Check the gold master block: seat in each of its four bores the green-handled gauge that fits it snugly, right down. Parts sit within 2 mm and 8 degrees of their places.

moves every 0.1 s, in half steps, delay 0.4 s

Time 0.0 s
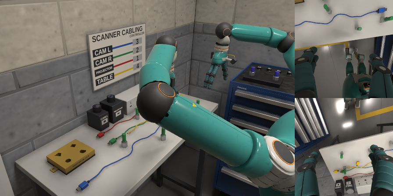C526 R579607511500600501426501433126t500425646i512574647m488574647e653561513 L512607443499600501575500567126t500575645i512426647m488426647e502563370

hold
B504498499
B515495496
B528490492
B540485489
B549481487
B553479485
B552480485
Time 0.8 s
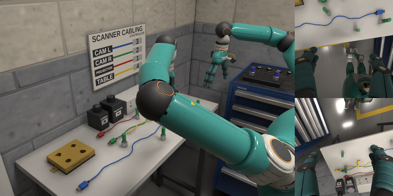C526 R579607515500600501425501434126t500425646i512574647m488574647e652561515 L511606447499600501575500566126t500575645i512426647m488426647e501563373

B548482487
B539485489
B527489492
B514495496
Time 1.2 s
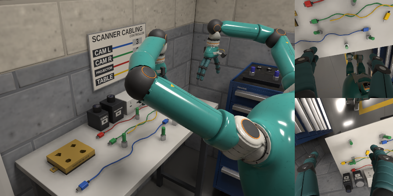C526 R576607540500600501422501437126t500425646i512574647m488574647e650561535 L505607475499600501578500563126t500575645i512426647m488426647e493563398

hold
hold
hold
hold
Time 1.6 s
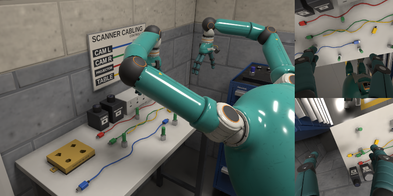C526 R574608558500600500420500439126t500425646i512574647m488574647e648561552 L502607495499600500580500560126t500575645i512426647m488426647e486563421

hold
hold
hold
R518496507500502500500 L487500487t500495500i500505500m500505500
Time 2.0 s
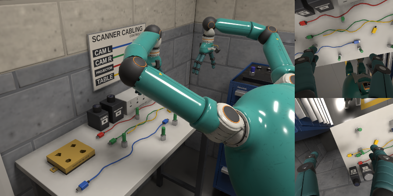C526 R575607556500600501421501439126t500425646i512574647m488574647e648561552 L502607494499600501580500560126t500575645i512426647m488426647e486563422

R539490517500506500500 L471500473t500488500i500512500m500512500
R566484528500512500500 L451500453t500488500i500512500m500512500
R589478536500516500500 L434502436t500490500i500511500m500511500
R600476536500518500500e584510491 L426504427t500493500i500511500m500511500
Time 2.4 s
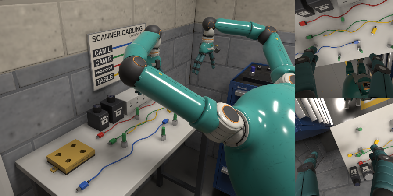C526 R575607557500600501420501439126t500425646i512574647m488574647e648561552 L501607494499600501580500560126t500575645i512426647m488426647e486563422

R604476532500520500500e581510485 L426506427t500494500i500511500m500511500
R606476528499520499500e579518484 L426508427t500495500i500511500m500511500
R606476525499518499500e572520482 L426510427t500494500i500504500m500504500
R603474519501518499500 L423512427t500493500i500504500m500504500
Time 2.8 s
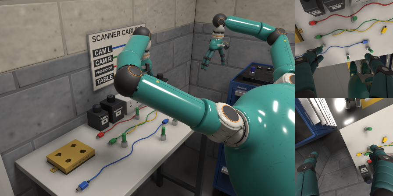C526 R591603564500600501415500448126t500425646i512574647m488574647e660563553 L489607482499600501580500560104t500561646i512440647m488440647e483567412

R600476514500518497500 L423514427499500499500t500492500i500504500m500504500
R579482509499514499500 L426516427t500499500i500503500m500503500
R554488506500508500500 L426518430t500488499i500513499m500513499
R525494503 L426520430t500498500i500501500m500501500
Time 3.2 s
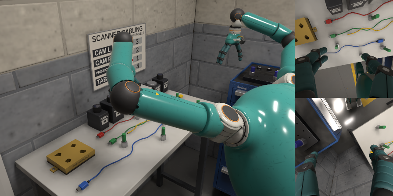C526 R614598570500600500408500461126t500425646i512574647m488574647e678567549 L472609466500600501580500560087t500555646i512451647m488451647e482573397

R506498500 L427522428500502500500i500501500m500501500
L427524429t500502500i500495500m500495500
L430524434
L448520450
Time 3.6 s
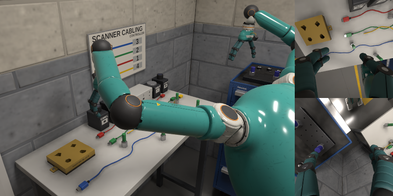C526 R630594572500600501405500469126t500425646i512574647m488574647e689571545 L456613450500600500580499560071t500546646i512458647m488458647e483578386

L466514469
L483506486
L496502496
hold
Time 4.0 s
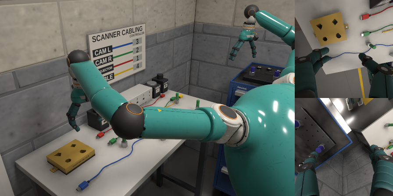C526 R630594572500600501405500469126t500425646i512574647m488574647e690571545 L440618435501600500580499559074t500547646i512455647m488455647e485582380

hold
hold
L514500511t500492500i500509500m500509500
L532502527t500488500i500512500m500512500
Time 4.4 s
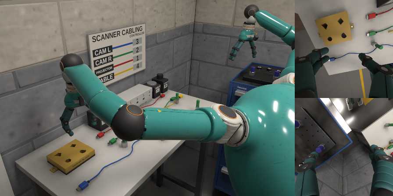C526 R630594572500600501405500469126t500425646i512574647m488574647e690571545 L437619432500600500580500559075t500546646i512455647m488455647e485582379

L553506546499500501500t500488500i500512500m500512500
L573510560t500488500i500512500m500512500
L583510567t500488500i500512500m500512500
L581510569500500500500t500488500i500512500m500512500
L581510569499500501500t500496499i500503500m500503500
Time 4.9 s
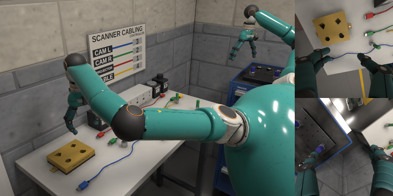C526 R630594572500600501405500469126t500425646i512574647m488574647e690571545 L440620435500600500580500559063t500541646i512461647m488461647e485582379

L583510570t500485495i500511497m500511497
L583510567t500498500i500502500m500502500
L583510567500500500500t500487496i500510497m500510497e490482549
L584510569t500503502i500500501m500500501e492474558
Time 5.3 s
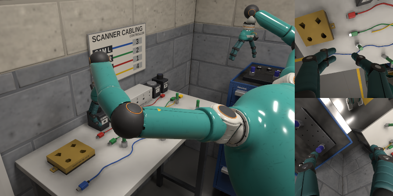C526 R630594572500600501405500469126t500425646i512574647m488574647e690571545 L457622449499600499580501559035t500526646i512474647m488474647e484582382

L583508570500498500500t500494498i500505499m500505499e492478566
L581510569500498500500t500506503i500497502m500497502
L581510569499500501500i500498501m500498501
L581510569t500505502
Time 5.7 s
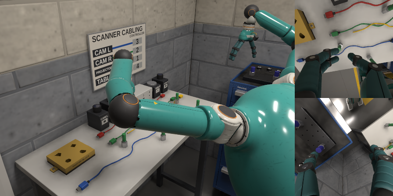C526 R630594572500600501405500469126t500425646i512574647m488574647e690571545 L476624464498600498580502559020t500518644i512481646m488481646e482579391

L583510567e508480585
L584510569e516478591
L584510569501500501500
L581510569
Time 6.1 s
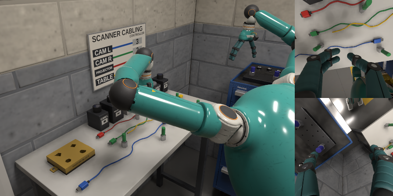C526 R630594572500600501405500469126t500425646i512574647m488574647e690571544 L495626479497600498580504560019t500518645i512482646m488482646e480574408

L581508569500500500500
L583510567e541490594
L583510567500500500500e550490591
L584510569501500501500e557494590
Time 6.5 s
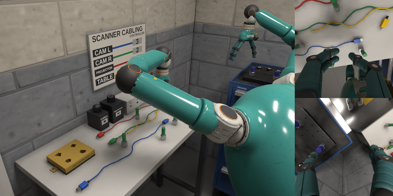C526 R630594572500600501405500469126t500425646i512574647m488574647e690571544 L513629494496600497580504560022t500520646i512481646m488481646e483570428

L584510569
L583510567500500500500
L583510567499500501500
L583510567
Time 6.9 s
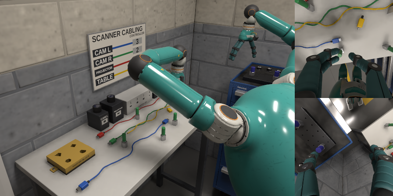C526 R630594572500600501405500469126t500425646i512574647m488574647e690571544 L532631510496600497580505560022t500520646i512481646m488481646e492568450

L579508563
L560508550e563508545
L539506532e545500526
L518502516e521502513
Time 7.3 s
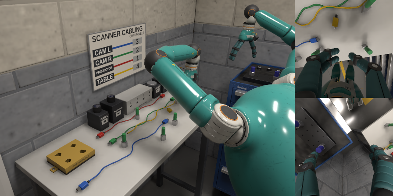C526 R630594572500600501405500469126t500425646i512574647m488574647e690571544 L550633525495600496580507560022t500520646i512481646m488481646e507569469

hold
hold
hold
hold
